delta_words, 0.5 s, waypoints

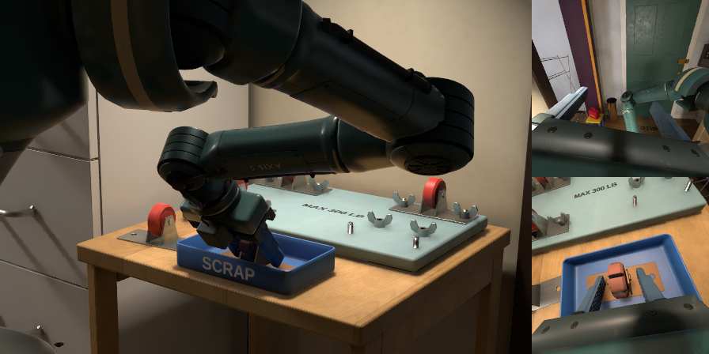R -9 374 1083, 39 75 54, 81 0 -59, 55. L -117 -72 1052, 87 7 -50, -50 26 -83, 110. Base. Camera 398, 0 24 97, 100 -1 0

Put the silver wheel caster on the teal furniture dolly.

R left 19 up 94 near 4 ccw 1 open 1 L right 0 B500500500
